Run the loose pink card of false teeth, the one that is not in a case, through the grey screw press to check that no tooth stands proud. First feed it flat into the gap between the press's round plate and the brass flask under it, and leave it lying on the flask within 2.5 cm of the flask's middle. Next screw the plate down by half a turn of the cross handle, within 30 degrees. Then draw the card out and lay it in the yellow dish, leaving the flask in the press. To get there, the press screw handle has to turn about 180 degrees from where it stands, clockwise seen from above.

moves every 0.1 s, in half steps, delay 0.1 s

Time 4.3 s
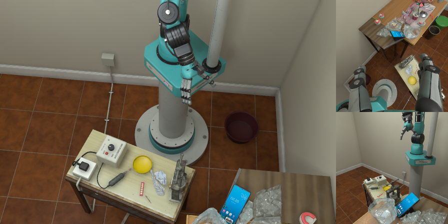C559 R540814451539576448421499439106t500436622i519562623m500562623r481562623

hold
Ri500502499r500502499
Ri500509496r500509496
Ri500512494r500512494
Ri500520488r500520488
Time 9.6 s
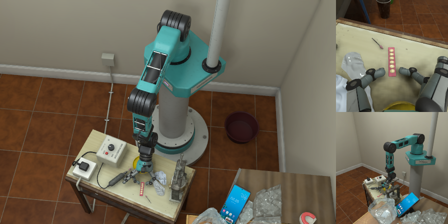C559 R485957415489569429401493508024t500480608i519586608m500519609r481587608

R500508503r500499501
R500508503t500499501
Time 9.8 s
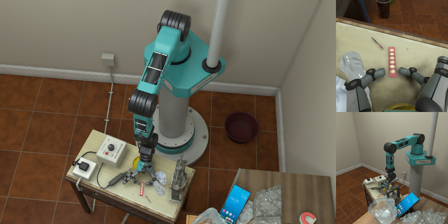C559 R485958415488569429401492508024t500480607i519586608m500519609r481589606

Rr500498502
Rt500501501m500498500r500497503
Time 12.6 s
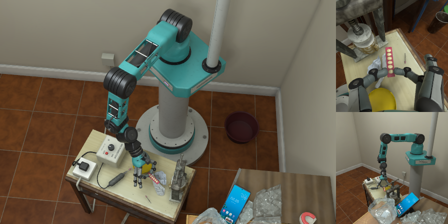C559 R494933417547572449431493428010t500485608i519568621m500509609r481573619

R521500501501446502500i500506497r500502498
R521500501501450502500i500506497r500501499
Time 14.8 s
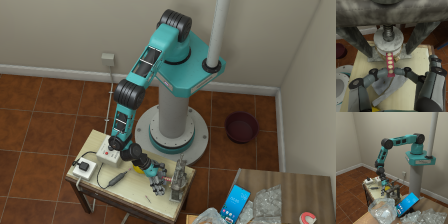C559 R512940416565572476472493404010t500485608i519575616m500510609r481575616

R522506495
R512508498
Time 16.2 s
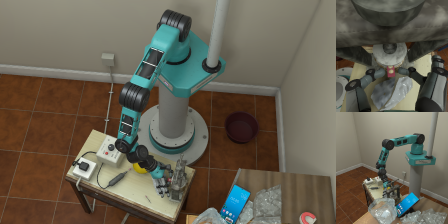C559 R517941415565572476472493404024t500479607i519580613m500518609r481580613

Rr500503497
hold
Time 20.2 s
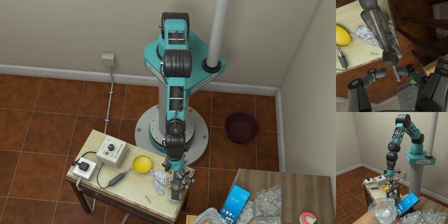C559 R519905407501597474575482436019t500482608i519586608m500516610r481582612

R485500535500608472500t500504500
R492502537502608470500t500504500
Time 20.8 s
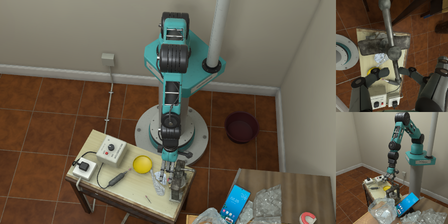C559 R516905417502597474465476409015t500488608i519586608m500518610r481582612

R530502527500608472500t500501498i500497503m500491497r500501499
R535502521500604472500t500503496i500495504m500488494r500498501
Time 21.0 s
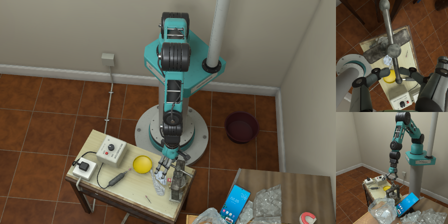C559 R518905421501597474431482430015t500489608i519586608m500518609r481582612

R536502512500600472500t500503497i500495504m500490495r500496503
R535502505500592474500t500504498i500495504m500492497r500496503
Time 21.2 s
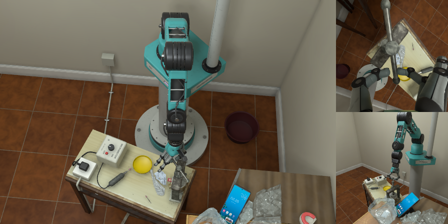C559 R521905423501597474409491461009t500489606i519584610m500513607r481581613

R530502502501576479500i500495504r500498502
R526502500500562484500t500504499i500495504r500499501
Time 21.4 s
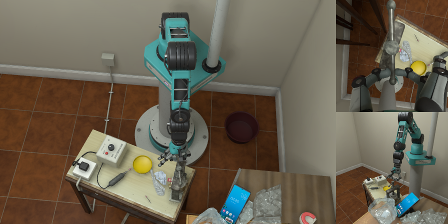C559 R525905424501597474400500493006t500490606i519581613m500511606r481576617

R517502499501544489500i500494504m500493498
R512502498499526493500i500497502m500494498
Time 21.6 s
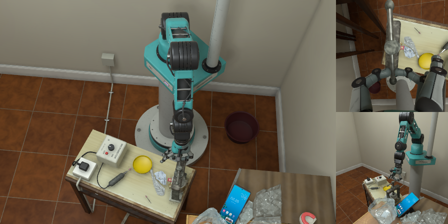C559 R527905424501597474401505516006t500490606i519578615m500511607r481575617

R504502499499512496500t500501499i500501499m500498499
Rt500499500i500504498m500500499
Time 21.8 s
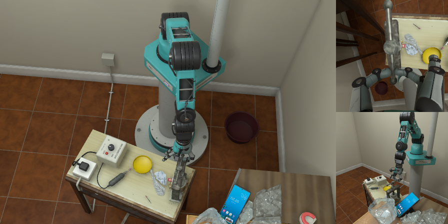C559 R528905424501597474404508527006t500491606i519575617m500511607r481575617

Rm500501500
Rt500498500m500501500
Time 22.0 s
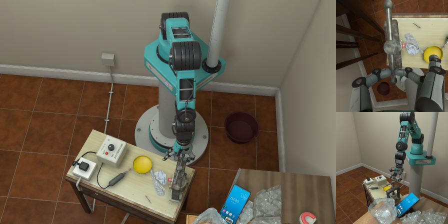C559 R529905424501597474405509528006t500491606i519577616m500511607r481575617

Rt500498500m500501500
Rt500496500m500503500
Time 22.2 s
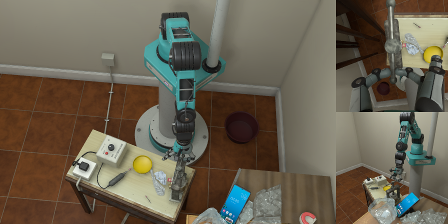C559 R529906424501597474404509528008t500490606i519579614m500512607r481575617

Rt500492501i500502498m500507500r500504497
Rt500492501i500504496m500507501r500507495
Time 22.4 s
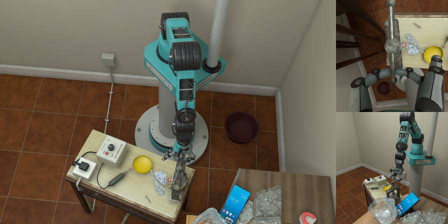C559 R529906424501597474404509528010t500489606i519579614m500513607r481575617

Rt500493501i500506495m500505502
Rm500502502
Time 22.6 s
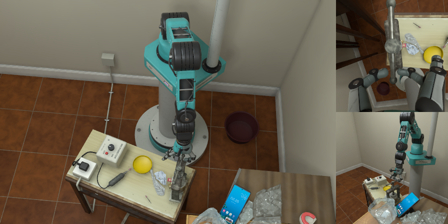C559 R529906424501597474404509528018t500484607i519580614m500517607r481577616

Ri500504497r500503497
Rr500503497
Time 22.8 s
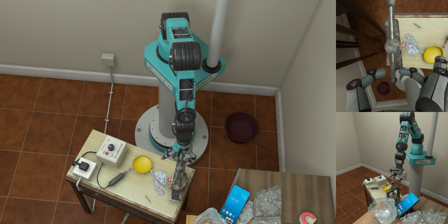C559 R529906424501597474404509528023t500481607i519584610m500519608r481581613

Ri500501499r500503497
Rr500507494
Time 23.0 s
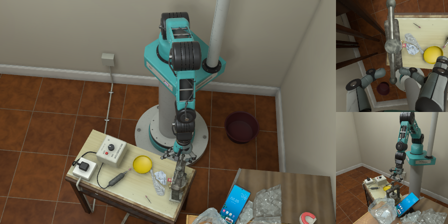C559 R529906424501597474404509528024t500480607i519586609m500519609r481580613

hold
hold
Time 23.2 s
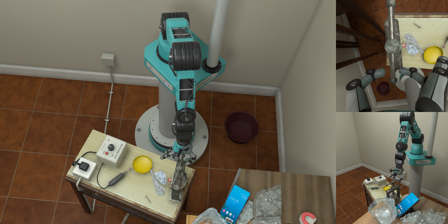C559 R529906424501597474404509528025t500480607i519586609m500519609r481581613

R500478500500498500500r500502498
R496456501500492500500
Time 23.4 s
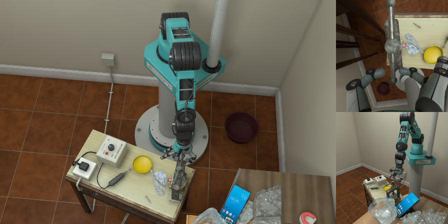C559 R529906424501597474404509528025t500480607i519586609m500519609r481586609

R473448496499470498500
R447460491496444498500
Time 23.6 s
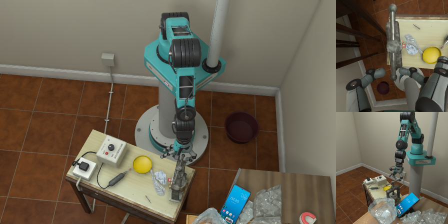C559 R529901424502596474404509526025t500480607i519586608m500519609r481586609

R424484489493424498500
R416510488489414496500
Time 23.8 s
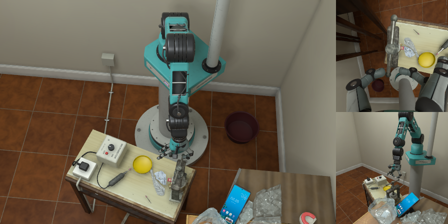C559 R524897423508596474401510508025t500480607i519586608m500519609r481586609

R414532489484410493500
R423548490477410490500
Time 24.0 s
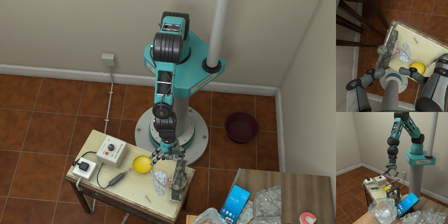C559 R516897421517595474403511478025t500480607i519586608m500519609r481586609

R447568491470414485500
R471588493464418480500
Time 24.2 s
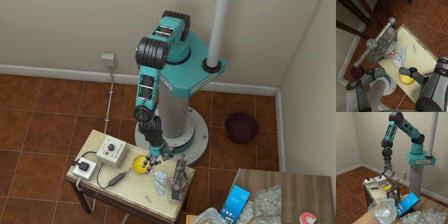C559 R508902420529592474416511447025t500480607i519586608m500519609r481586609

R491600495461422477500
R502606496461428477500
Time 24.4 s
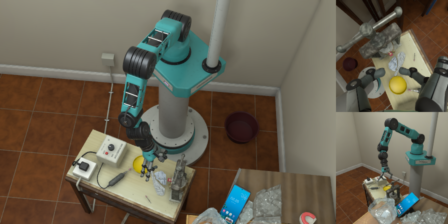C559 R505910419543586474436509424025t500480607i519586608m500519609r481586609

R516602495469444481500
R525594493477464488500
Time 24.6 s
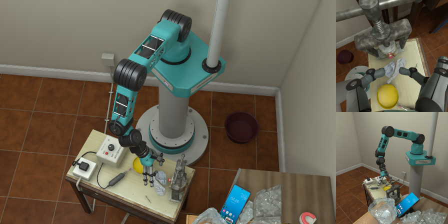C559 R505921419557579476458502409025t500480607i519586608m500519609r481586609

R525572490487482493500
R519550492493492498500
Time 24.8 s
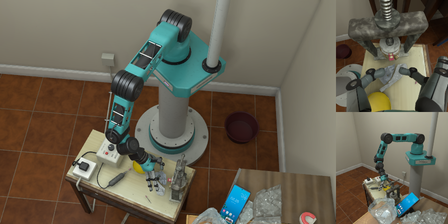C559 R507931418564574478472496404025t500480607i519586608m500519609r481586609

R512528496497496500500
R506514498
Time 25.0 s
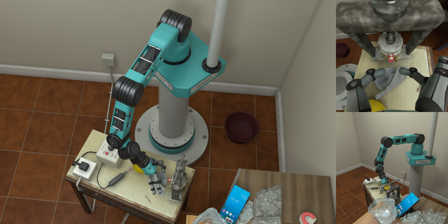C559 R509936417566572478475494403025t500480607i519586608m500519609r481586609

hold
hold
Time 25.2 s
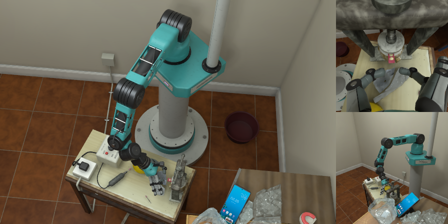C559 R510938417566572479476493403025t500480607i519586608m500519609r481586609

R500500500
hold
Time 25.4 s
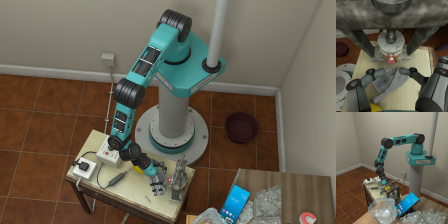C559 R510938417566572479476493403025t500480607i519586608m500519609r481586609

hold
R509506498
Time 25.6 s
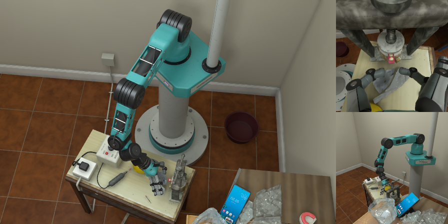C559 R510938417566572479476493403025t500480607i519586608m500519609r481586609

R519514495
R526518494
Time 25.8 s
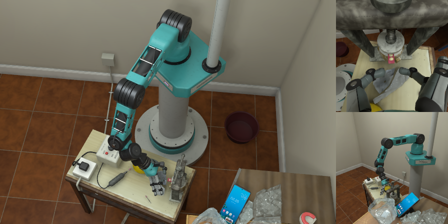C559 R511938417566572478476493403025t500480607i519586608m500519609r481586609

R526516494
R523512494
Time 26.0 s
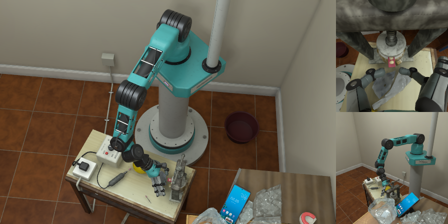C559 R513940416566572479476493403025t500480607i519586608m500519609r481586609

R519508495
hold
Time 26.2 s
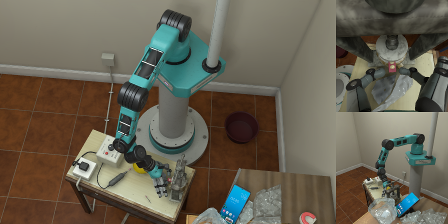C559 R516942416566572479476493403025t500480607i519586608m500519609r481586609

hold
hold
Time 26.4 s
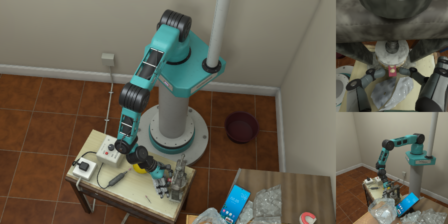C559 R517942415566572479476493403025t500480607i519586608m500519609r481586609

Rt500503500m500497500
Rt500505500m500495500
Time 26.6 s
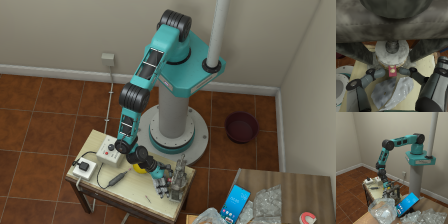C559 R517942415566572479476493403025t500480607i519586608m500519609r481586609

hold
Rm500495500
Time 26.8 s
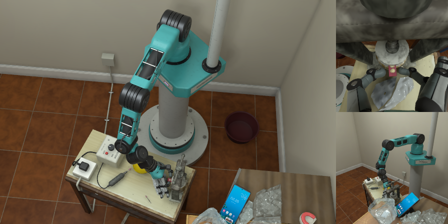C559 R517942415566572479476493403021t500481607i519586608m500517609r481586609

Rt500503500m500495500
Rm500495500
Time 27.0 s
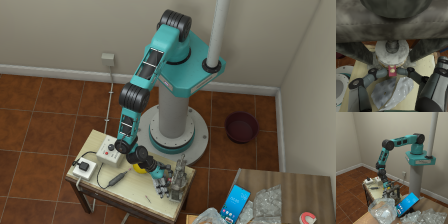C559 R517942415566572479476493403016t500484607i519586608m500515609r481586609

Rt500503500m500495500
Rt500500499m500498499
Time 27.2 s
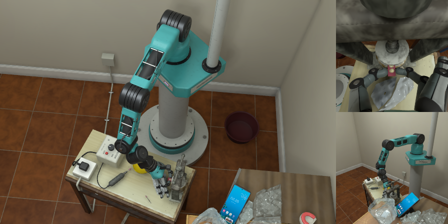C559 R517942415566572479476493403013t500485608i519586608m500512609r481586609

Rt500502498i500497503m500495497r500497503
Rt500503497i500495504m500493495r500495504
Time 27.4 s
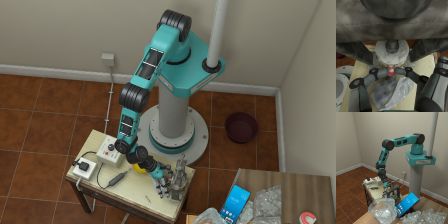C559 R517942415566572479476493403012t500485608i519586608m500512610r481586609

Ri500495504m500494496r500495504
Rt500505498i500495504m500493497r500495504
